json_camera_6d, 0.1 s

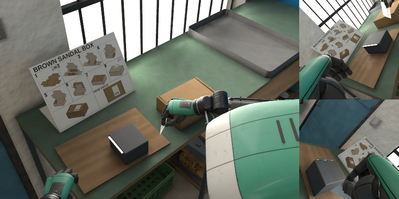R 59 88 1165, -41 57 71, -89 -42 -18, 0, tips 16 42 123, 17 52 125, 6 45 63, -10 43 56, -22 42 51. L -235 281 966, 0 45 89, -5 89 -45, 50, tips 15 -14 124, 21 -79 126, 4 -80 125, -13 -80 121, -27 -82 109. Base. Camera 1867, 1 -73 -69
{"right": {"position": [0.059, 0.088, 1.165], "rotation": [-0.199, 0.703, -0.683, -0.888, -0.424, -0.178], "gripper": 0.000, "thumb": [0.016, 0.042, 0.123], "index": [0.017, 0.052, 0.125], "middle": [0.006, 0.045, 0.063], "ring": [-0.010, 0.043, 0.056], "little": [-0.022, 0.042, 0.051]}, "left": {"position": [-0.235, 0.281, 0.966], "rotation": [0.999, 0.047, -0.028, -0.055, 0.891, -0.450], "gripper": 0.050, "thumb": [0.015, -0.014, 0.124], "index": [0.021, -0.079, 0.126], "middle": [0.004, -0.080, 0.125], "ring": [-0.013, -0.080, 0.121], "little": [-0.027, -0.082, 0.109]}, "base": [0.000, 0.000, 0.000]}

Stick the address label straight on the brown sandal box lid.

{"right": {"position": [0.087, 0.083, 1.174], "rotation": [-0.102, 0.690, -0.716, -0.928, -0.326, -0.182], "gripper": 0.000, "thumb": [0.016, 0.050, 0.121], "index": [0.019, 0.041, 0.121], "middle": [0.006, 0.045, 0.063], "ring": [-0.010, 0.043, 0.056], "little": [-0.021, 0.042, 0.051]}, "left": {"position": [-0.235, 0.281, 0.966], "rotation": [0.998, 0.048, -0.027, -0.055, 0.891, -0.451], "gripper": 0.051, "thumb": [0.014, -0.014, 0.124], "index": [0.021, -0.079, 0.126], "middle": [0.004, -0.079, 0.125], "ring": [-0.013, -0.080, 0.121], "little": [-0.027, -0.081, 0.109]}, "base": [0.000, 0.000, 0.000]}
